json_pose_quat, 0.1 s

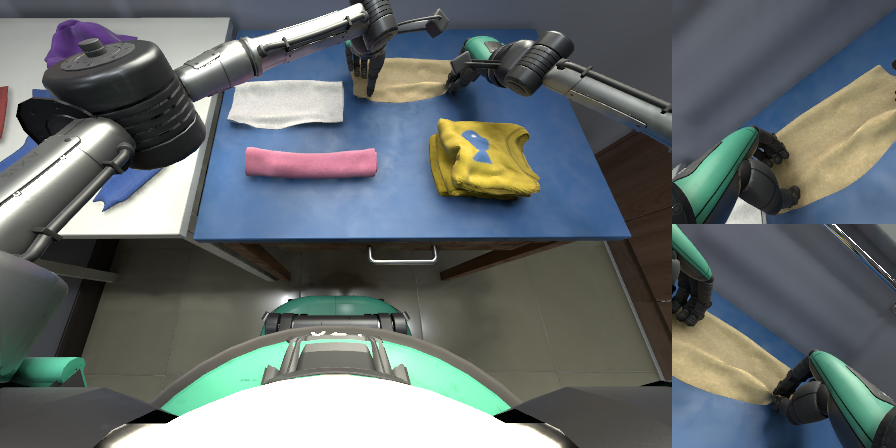R 666 -272 775, 30 6 -95, 95 0 30, 0, tips 16 36 125, 21 50 125, 7 48 125, -13 47 122, -28 49 109. L 677 -79 769, 3 -4 -100, -100 0 -3, 40, tips 16 -19 125, 21 -74 125, 4 -74 126, -13 -75 121, -28 -77 109. Base. Head 0 56. Camera 163 0 1178, 35 0 -93, 0 -100 0
{"right": {"position": [0.666, -0.272, 0.775], "rotation": [0.088, 0.696, 0.701, 0.129], "gripper": 0.000, "thumb": [0.016, 0.036, 0.125], "index": [0.021, 0.050, 0.125], "middle": [0.007, 0.048, 0.125], "ring": [-0.013, 0.047, 0.122], "little": [-0.028, 0.049, 0.109]}, "left": {"position": [0.677, -0.079, 0.769], "rotation": [0.006, 0.705, -0.708, 0.025], "gripper": 0.040, "thumb": [0.016, -0.019, 0.125], "index": [0.021, -0.074, 0.125], "middle": [0.004, -0.074, 0.126], "ring": [-0.013, -0.075, 0.121], "little": [-0.028, -0.077, 0.109]}, "base": [0.000, 0.000, 0.000], "head": [-0.001, 0.977]}

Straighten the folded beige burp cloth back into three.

{"right": {"thumb": [0.021, 0.075, 0.105], "index": [0.018, 0.027, 0.114], "middle": [0.005, 0.037, 0.119], "little": [-0.027, 0.049, 0.109]}, "left": {"position": [0.677, -0.079, 0.764], "gripper": 0.041, "thumb": [0.015, -0.019, 0.125], "index": [0.021, -0.074, 0.126], "middle": [0.004, -0.075, 0.125], "ring": [-0.012, -0.076, 0.122]}, "head": [-0.001, 0.975]}
